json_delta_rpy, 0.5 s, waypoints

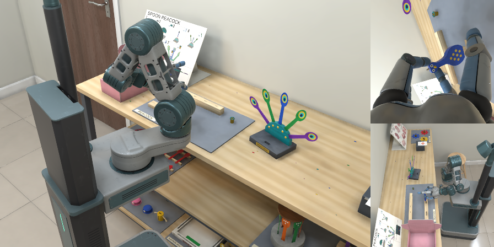R 408 180 165, 88 -8 -47, -16 88 -46, 20, tips 0 -19 157, 104 0 153, 0 20 157, -104 0 153. Base. Camera -448 -992 973, 50 66 -56, 80 -60 -1

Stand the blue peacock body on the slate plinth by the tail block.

{"arm": {"position": {"x": 71.0, "y": -95.5, "z": 10.9}, "rotation": {"roll": -0.1, "pitch": -0.2, "yaw": -3.5}, "grip": 0.03, "thumb": {"thumb_x": 0.0, "thumb_y": 14.1, "thumb_z": -7.4}, "index": {"index_x": -5.8, "index_y": 0.0, "index_z": 2.3}, "middle": {"middle_x": 0.0, "middle_y": -24.3, "middle_z": -13.5}, "ring": {"ring_x": 5.8, "ring_y": 0.0, "ring_z": 2.3}}}
